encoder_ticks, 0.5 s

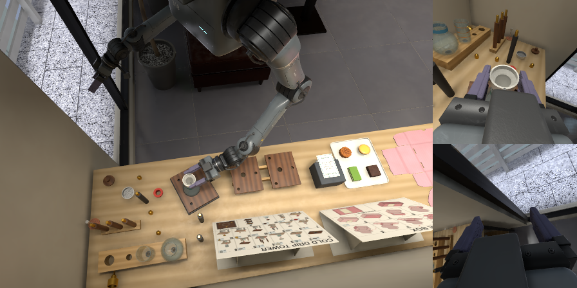R joints -32 13 6 116 2 -35 44, 405 -367 272, 76 -16 -63, -45 -83 -33, 94. L joints -36 5 4 87 -18 21 -4, 319 235 161, 92 -24 -30, -25 -97 0, 55. Torso joints 682. Base. Camera 426 543 1164, -27 -33 -90, -78 62 0
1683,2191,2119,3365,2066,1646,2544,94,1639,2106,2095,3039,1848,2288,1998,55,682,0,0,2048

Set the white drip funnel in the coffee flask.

1683,2191,2119,3365,2066,1646,2544,94,1680,2111,2084,2951,1850,2334,1985,44,682,0,0,2048
